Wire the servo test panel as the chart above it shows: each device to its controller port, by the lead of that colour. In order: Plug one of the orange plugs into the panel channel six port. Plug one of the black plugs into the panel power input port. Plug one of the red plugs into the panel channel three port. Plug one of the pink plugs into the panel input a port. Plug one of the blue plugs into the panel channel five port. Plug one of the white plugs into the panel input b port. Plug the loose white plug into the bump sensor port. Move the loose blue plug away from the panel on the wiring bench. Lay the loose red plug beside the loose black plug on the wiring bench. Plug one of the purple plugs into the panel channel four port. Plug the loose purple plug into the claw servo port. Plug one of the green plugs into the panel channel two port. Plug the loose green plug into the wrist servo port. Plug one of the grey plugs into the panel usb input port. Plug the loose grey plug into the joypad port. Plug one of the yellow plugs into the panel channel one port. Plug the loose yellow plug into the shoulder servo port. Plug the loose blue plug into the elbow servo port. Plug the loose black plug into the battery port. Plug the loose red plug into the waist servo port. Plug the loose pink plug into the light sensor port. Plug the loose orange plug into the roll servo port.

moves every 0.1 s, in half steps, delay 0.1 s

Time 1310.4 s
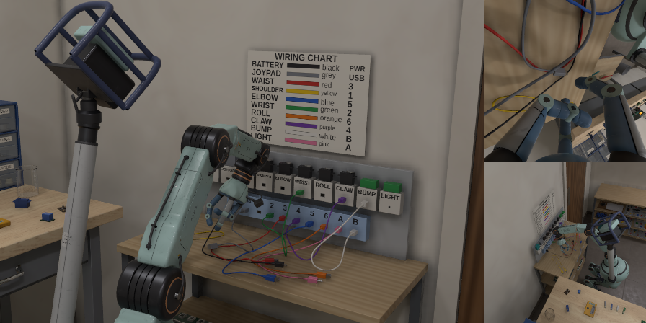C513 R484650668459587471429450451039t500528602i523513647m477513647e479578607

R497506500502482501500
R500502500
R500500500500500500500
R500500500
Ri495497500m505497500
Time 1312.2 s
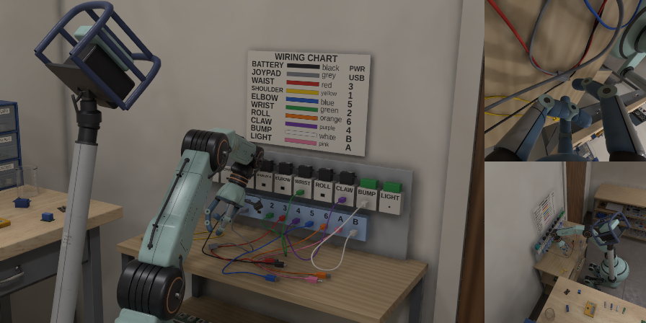C513 R483655668464587466437450441031t500528602i519510647m482511647e478581610

R497534500
R500530500
R500526500
R500520500
R500516500
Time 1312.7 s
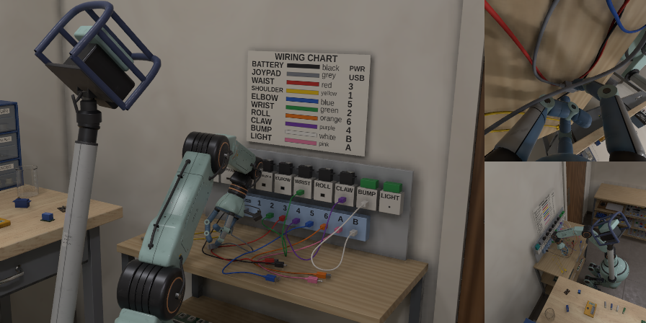C513 R483663668464587466437450441031t500528602i519510647m482511647e479582612

R500510500
R500506500
hold
hold
hold
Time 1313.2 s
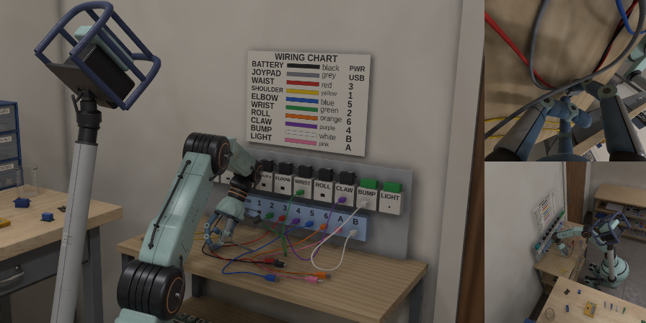C513 R483665668464587466437450441031t500528602i519510647m482511647e479583612

hold
Ri492495500m508495500
Ri483491491m517490491
Ri483491491m517490491
Ri483491490m517491490
Ri482495489m518495489
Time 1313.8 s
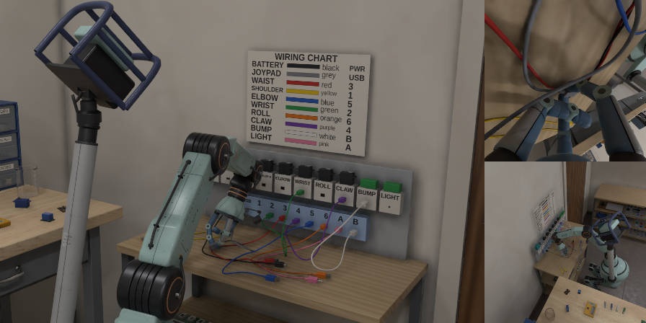C513 R483665668464587466437450441019t500528602i512503644m488502643e479583612

Ri480498489m519498489
hold
Rm519500490
hold
hold
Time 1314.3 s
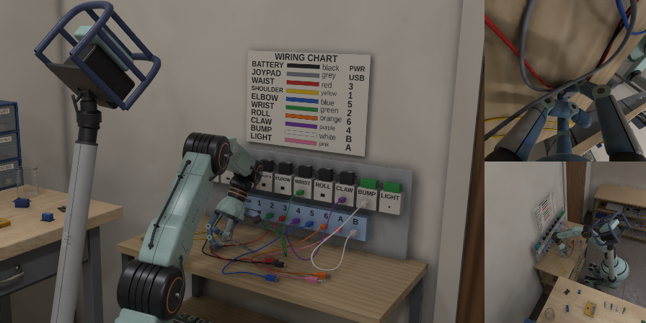C513 R483665668464587466437450441018t500528602i512502644m489501643e479583612

R498492499
R497482495
R494472492
R491462489500504500500
R485460490500516500500
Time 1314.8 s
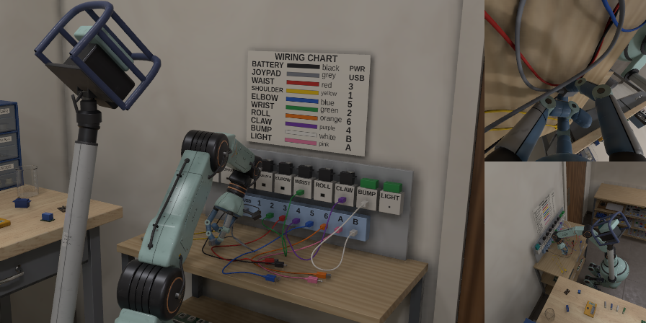C513 R481659667463587467436450441018t500528602i512502644m489501643e478580609

R479462490500526500500
R472468492498538499500
R468472494500546497500
R467472495501550498500
R466472494500552500500
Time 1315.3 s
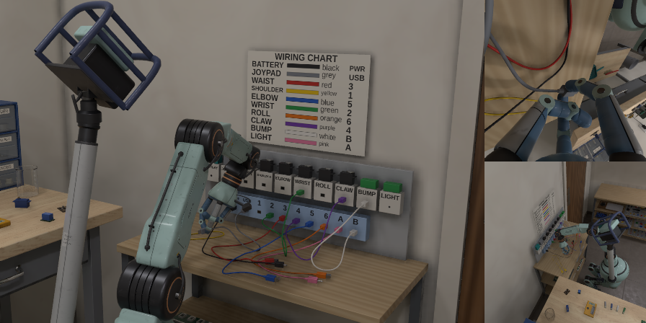C513 R474651665456587480420452464018t500528602i512502644m489502643e476572601

R466474494500550500500
R467474495500550500500
R469474499498552499500
R473476503496550499500
R478478510492550501500
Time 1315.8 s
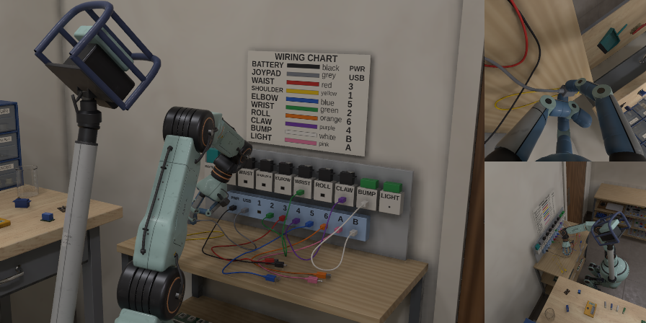C513 R465644665452588502412452507018t500528602i512502644m489502643e470563586

R486478517490548502500
R489480519490548505500
R489480519490548505500
R487480521489550506500
R487480521491548508500
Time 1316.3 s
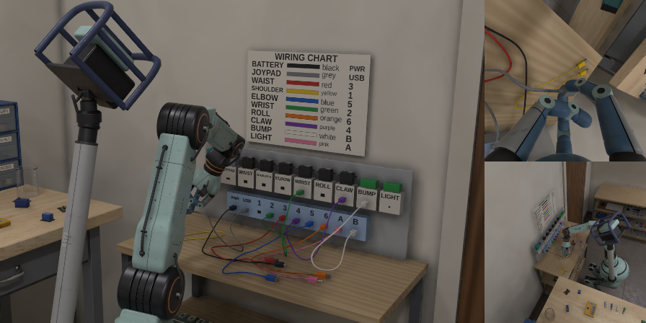C513 R461638670454587517430453553018t500528602i512502644m489502643e467560579

R487480521491550508500
R486480519491550508500
R486480522492548509500
R490480523494546513500
R499482526493546518500
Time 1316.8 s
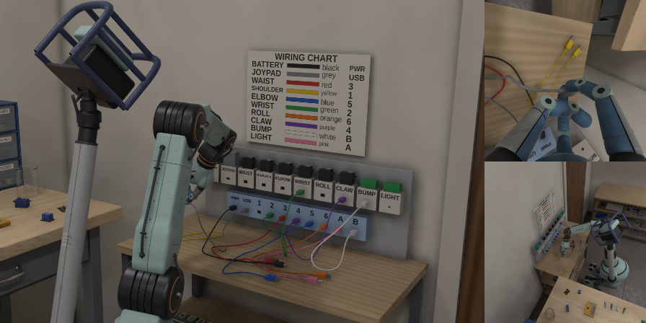C513 R458632677457585531466454582018t500528602i512502644m489502643e466558576

R506484526490544523500
R514484530494540529500
R519486533495538533500
R521486534497538534500
R521486534500538534500
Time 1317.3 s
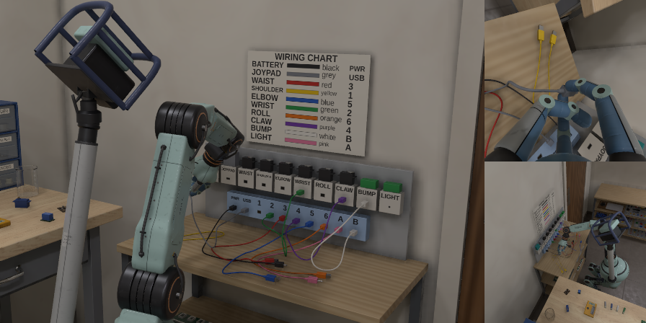C513 R460628684450576541508457590018t500528602i512502644m489502643e467559578

R519486533501538533500
R518486531503538534500
R519488530507538535500
R522492530510538538500
R526502528513532537500
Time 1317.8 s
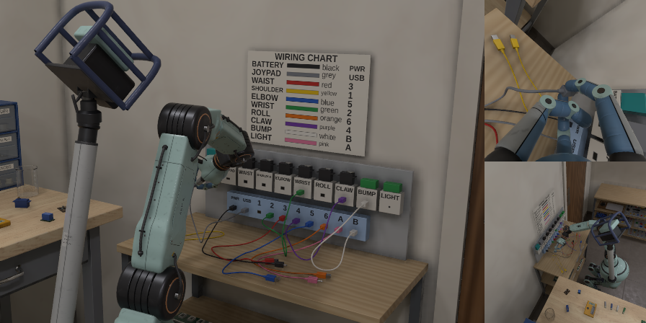C513 R466624695446555564556467576018t500528602i512502644m489502643e469560579

R529514525516528537500
R533524523519528540500
R537528521521528540500
R537530521523526541500
R536528523524526539500
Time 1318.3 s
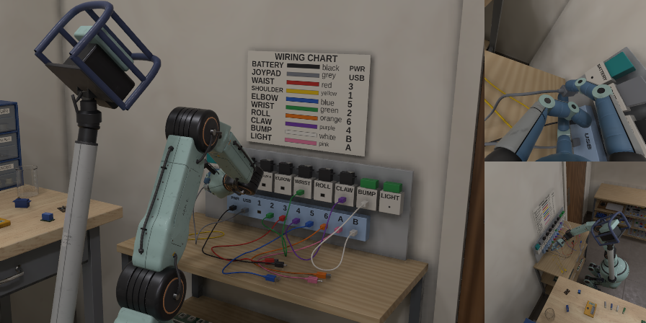C513 R474628701449527582581481556018t500528602i512502644m489502643e473563585

R534528524524526537500
R534528524522522532500
R530526526516516522500
R525522529509510511500
R516516524505504507500
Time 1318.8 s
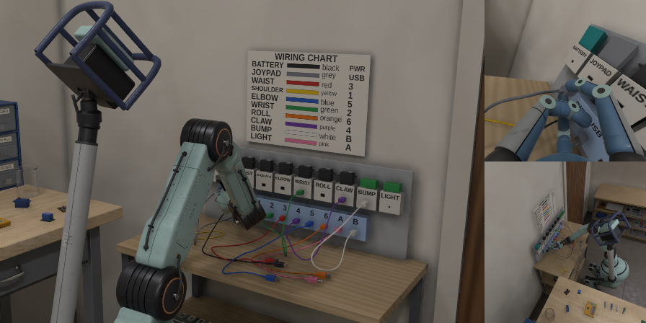C513 R484635710463498593593497537018t500528602i512502644m489502643e481573599

R510510516
R505504507
hold
R500500500
hold
hold
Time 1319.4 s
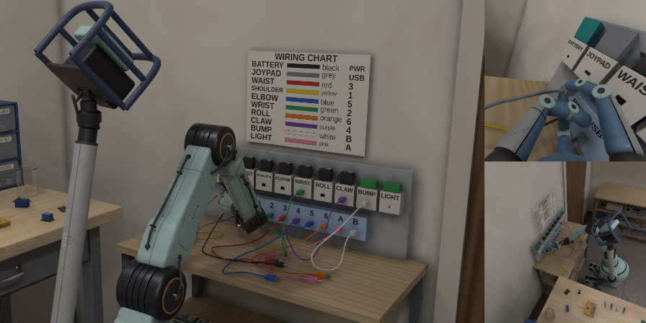C513 R486637712463497593593498537018t500528602i512502644m489502643e482575601

hold
hold
R499490504498500499500
R498480509497500500500
R497474513497500500500
R495472515494500500500
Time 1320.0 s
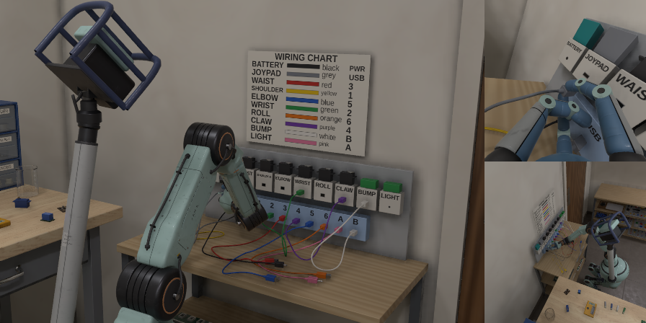C513 R485635713463498593593499537018t500528602i512502644m489502643e481574600

R497470513
R498472511496500502500
R501482514
R505492515
R508498515
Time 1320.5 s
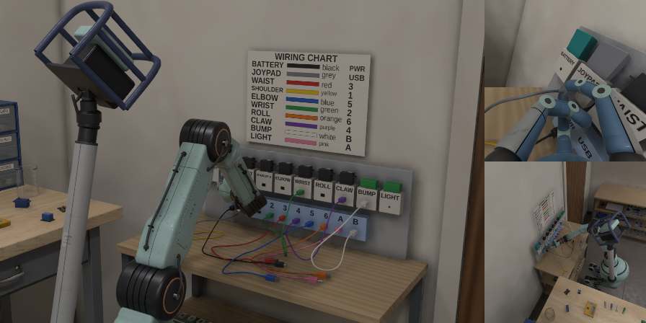C513 R485627717463501593593501537018t500528602i512502644m489502643e479572599

R508502512
R509500511
R508500512500500500500
R506500511
hold
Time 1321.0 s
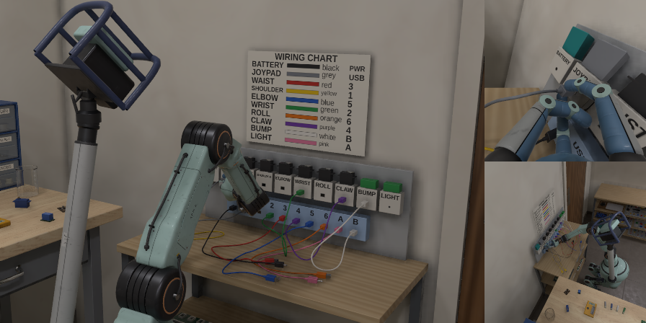C513 R486628719463501593593501537018t500528602i512499643m489499641e480574600

hold
hold
hold
R505500507503500505500
R505502507506500508500
R503500508498500496500
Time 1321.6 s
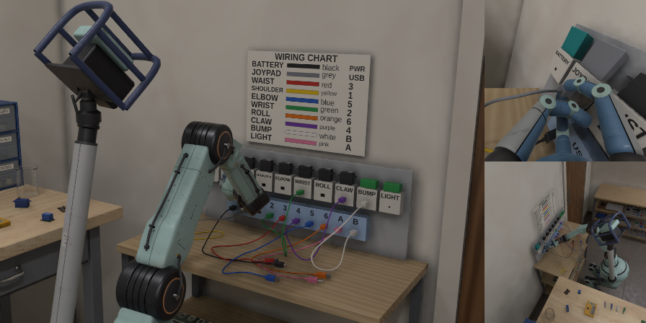C513 R487627720462499593593502538018t500528602i512499642m489499641e481574601

R503498508490502487500
R505500510497502495500
R505502510506502508500
R505502510505504507500
R503502508498504499500
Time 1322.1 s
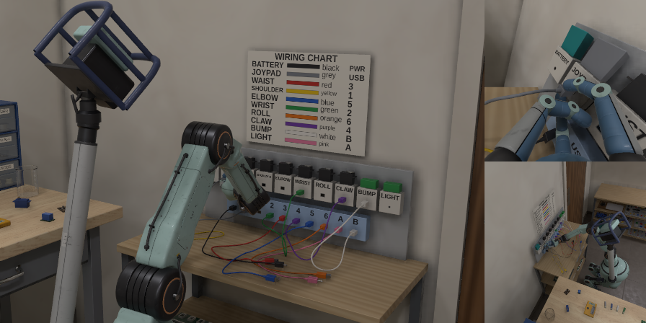C513 R487628720463500593593502537019t500528602i512497642m489497640e480574601

R502500504497500497500
R498500499500496500500
R497500497
R497500497500500500500
hold
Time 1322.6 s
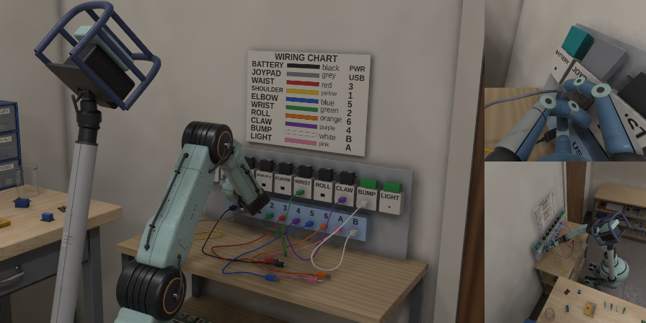C513 R486628719463501593593501537018t500528602i513500643m490500642e480573600

hold
hold
Rt500500499i508505499m492505499
hold
Rt500500501
Rt500500501i508504498m492504498
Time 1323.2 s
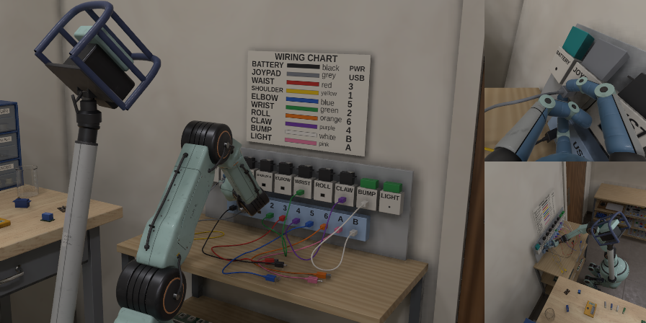C513 R486628719463501593593501537026t500528601i517504642m484504641e480573600

Ri508504500m490506501
Ri505503501m494504502
Rt500500499i501502503m497503504
Rt500500498i499501502m501501502
Rm502500501
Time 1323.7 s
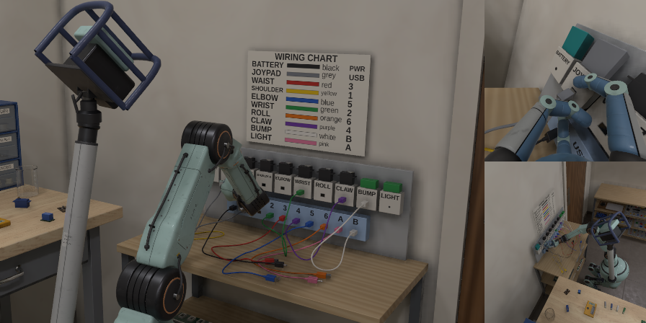C513 R486628719463501593593501537038t500528602i525508643m475509643e480573600

Ri498501501m502500501
Ri497502502m503501502
Rt500500501m503501502
Rt500500502i497502502m503501502
hold
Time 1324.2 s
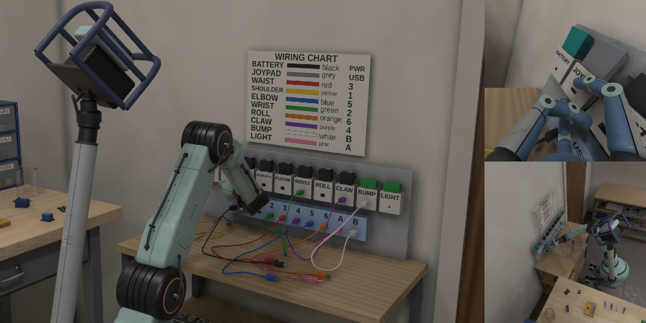C513 R486628719463501593593501537035t500528601i522510645m479510645e480573600

Rm501501501
hold
hold
hold
R495498493
R490498487
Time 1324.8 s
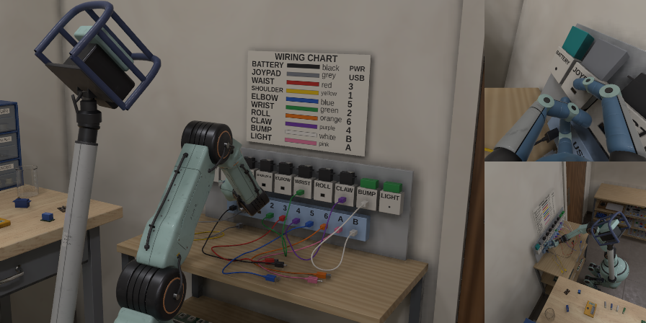C513 R486628719463501593593501537034t500528602i520511646m480512646e480573599

R484496476498498499500
R479496469497498495500
R478498470492496488500
R480502477484494481500
R483508483477492475500
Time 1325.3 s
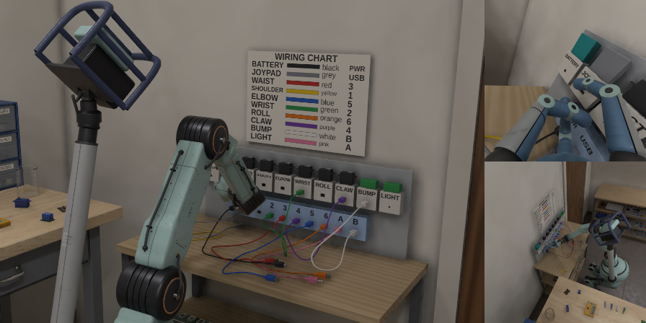C513 R481627712461507592592496539034t500528602i520511646m480512646e476568593

R484510488471490470500
R485510493466490468500
R487508494465492470500
R488508492463494473500
R485510493458494475500
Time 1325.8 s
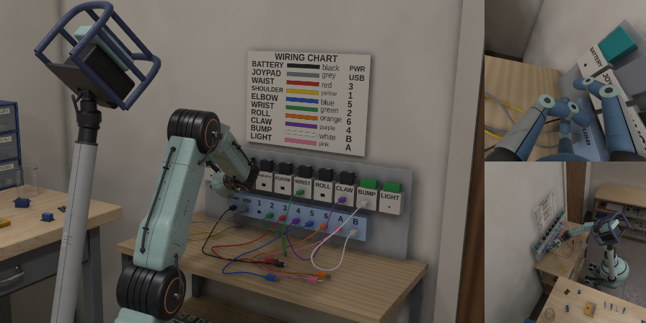C513 R477631709461543582586484549034t500528602i520511646m480512646e472563587

R484510494457498476500
R482510493458504475500
R482514493460512470500
R480514493463518466500
R478516495465522461500
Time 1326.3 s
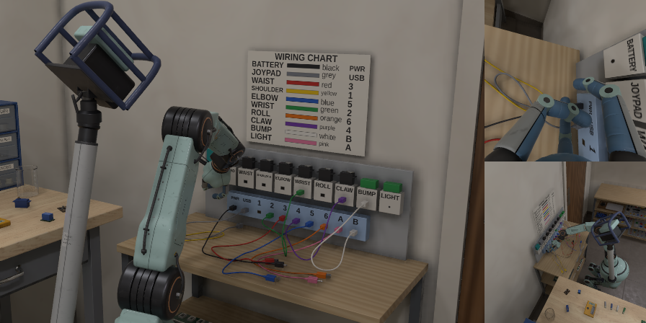C513 R473635707480577560584482552034t500528602i520511646m480512646e468563588

R478516495465522461500
R480516496465522461500
R481518497465522461500
R483524496465520464500
R484528494468518470500
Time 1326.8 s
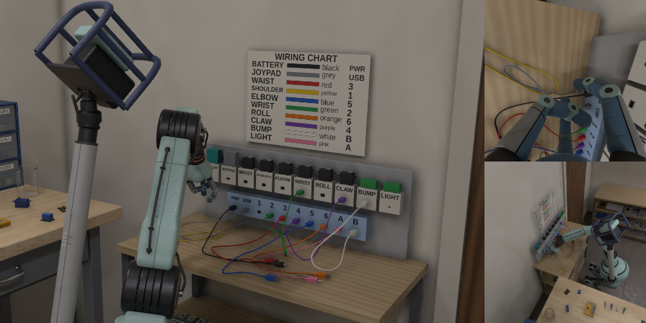C513 R469639705520592533584467543034t500528602i520511646m480512646e461569601

R490538496479512479500
R494546498485506487500
R497540497
R500530497
R500514497
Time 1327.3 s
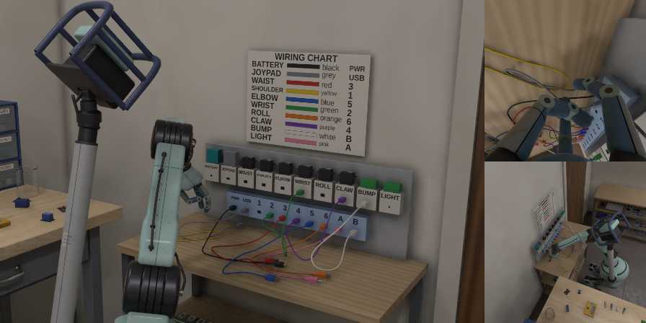C513 R467649704535592518582461542034t500528602i520511646m480512646e457575609

hold
hold
hold
Ri503502500m497502500
hold
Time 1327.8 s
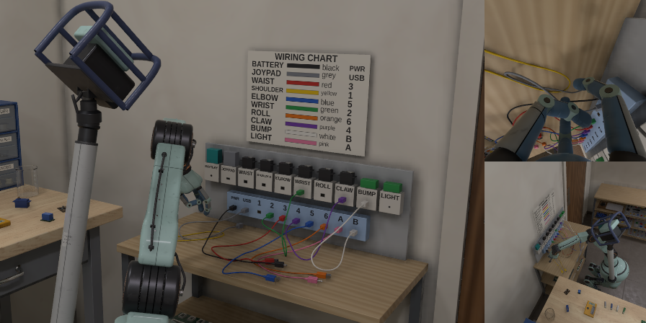C513 R467650704535592518582461542034t500528602i520511646m480512646e457575609

hold
hold
hold
hold
hold
hold
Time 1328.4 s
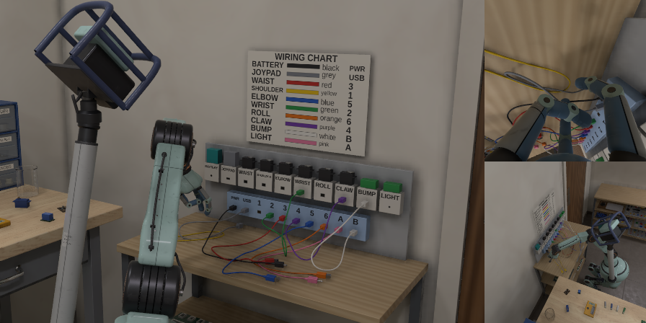C513 R467650704535592518582461542038t500528602i523513646m477513646e457575609

hold
R498496496499494502500
R497492492497486503500
R493486483496472505500
R490482478495460509500
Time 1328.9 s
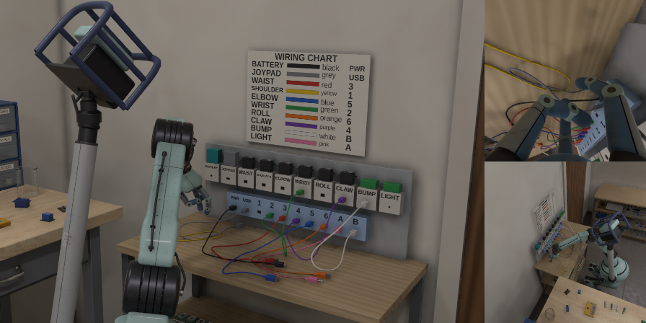C513 R466648702531593520577464552038t500528602i523513646m477513646e458572605

R488478474492454512500
R488478474491452511500
R488480474489452509500
R488480474489450509500
R487484475493450505500
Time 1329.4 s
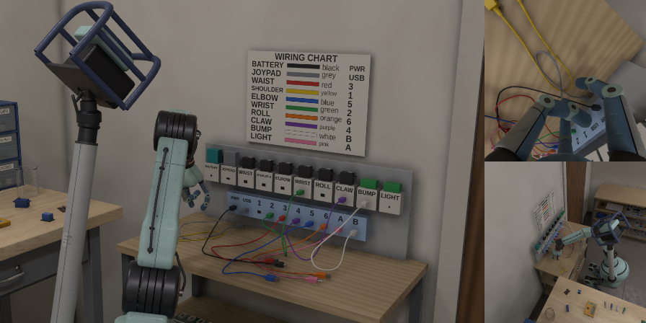C513 R462643695513597522549475584038t500528602i523513646m477513646e461567596

R487492475496450502500
R488504474504452498500
R489512472513452498500
R488516471517452499500
R488518474518452500500
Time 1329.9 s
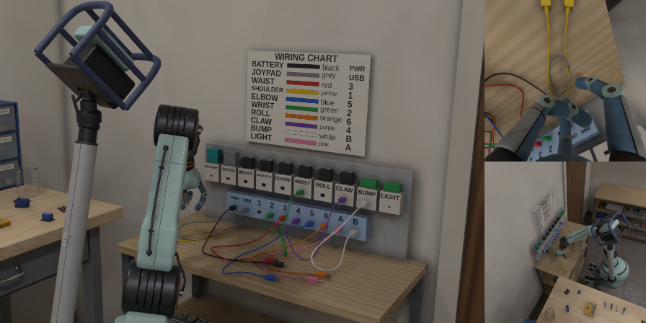C513 R459643688503595530510470595038t500528602i523513646m477513646e463562588

R488520477518452500500
R491520477519452503500
R490522478516458506500
R493524483513466503500
R497522492509478502500
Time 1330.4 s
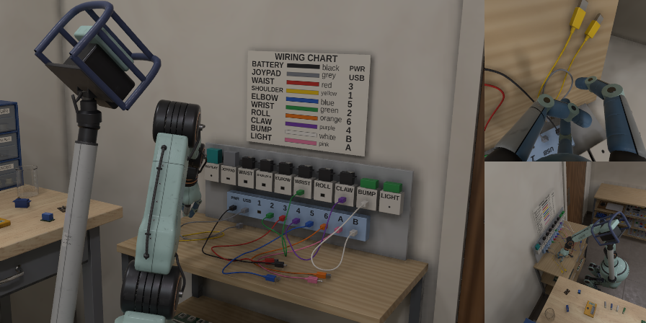C513 R456649682486589543472455585039t500528602i523513646m477513646e464558577

R500518494504488501500
R500510497
hold
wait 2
Ri497498500m503498500
hold
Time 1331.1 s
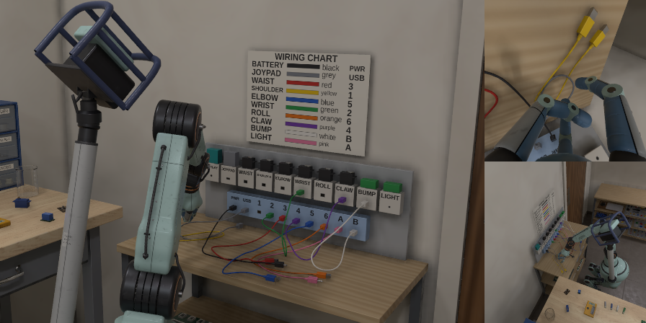C513 R455652681482588544466452581038t500528602i523513646m477513646e465558576

hold
hold
hold
hold
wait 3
R499514504
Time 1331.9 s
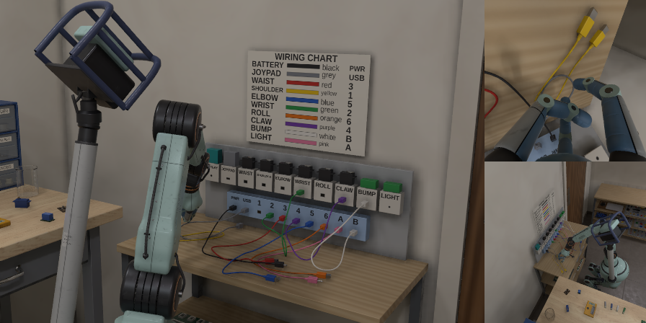C513 R455652681482588544466452581034t500528602i520512646m480512646e465558576

R498528509
R497536513
R494542513
R494540510
R496534507
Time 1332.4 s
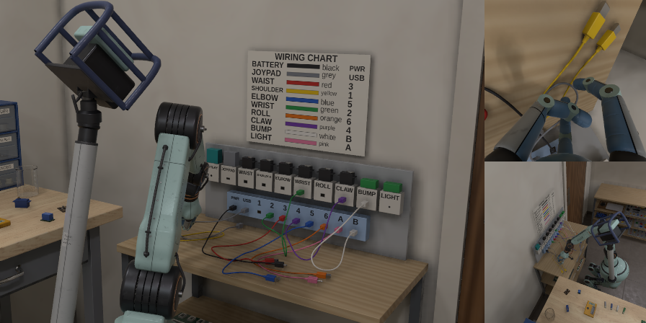C513 R454662684482588544466453581034t500528602i520512646m480512646e465561583

R495520512
R494510516
R493504518
R494502516
hold
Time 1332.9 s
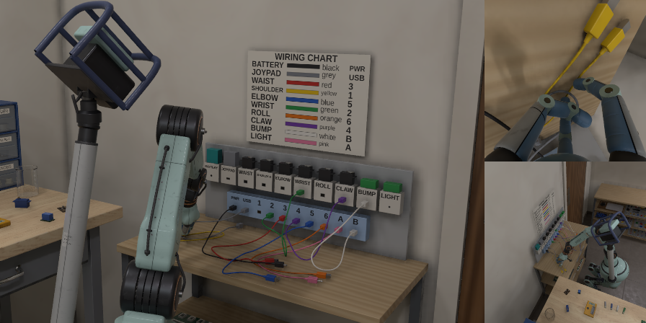C513 R453665688482588544466452581034t500528602i520512646m480512646e465562587

hold
hold
hold
Ri492495501m508495500
Rm508495501
Ri492495501m508495501
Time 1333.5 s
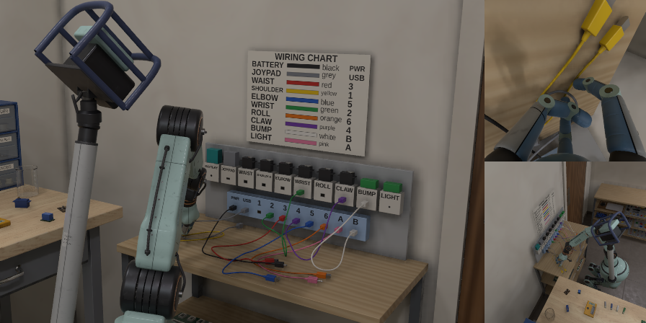C513 R452665689482588544466452581030t500528602i517510647m483510647e465563588

Ri493496499m507496500
hold
hold
hold
hold
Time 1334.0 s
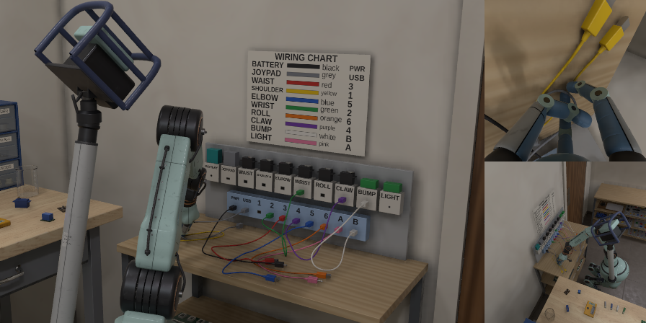C513 R452665689482588544466452581017t500528602i509505647m491505647e465563588

hold
Rt500500499
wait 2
R498500499500498500500t500500501
R495498496500496500500
R494496492502496501500
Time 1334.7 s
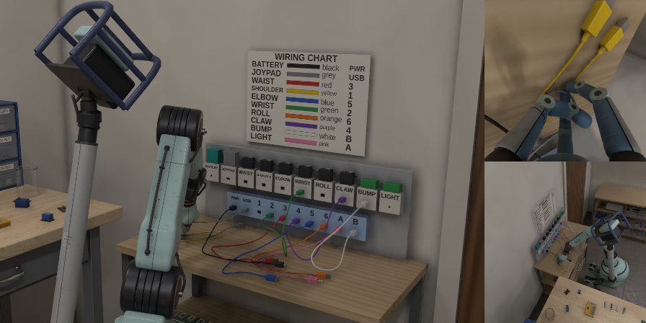C513 R452665688481588544465452581017t500528602i509505647m491505647e465563588

R492498491500496503500
R494498492500496500500t500500498
R494498492500496500500
R494498489500496500500
R495498490500496500500
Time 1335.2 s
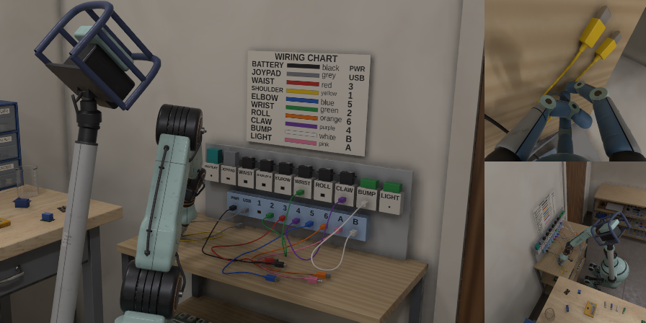C513 R450664686479588544462452579017t500528601i509505647m491505647e465562586

R494498492500496500500
R495500490500496500500t500500501
R495500490500496500500
R495500490500496500500t500500502
R494500489498496499500t500500501
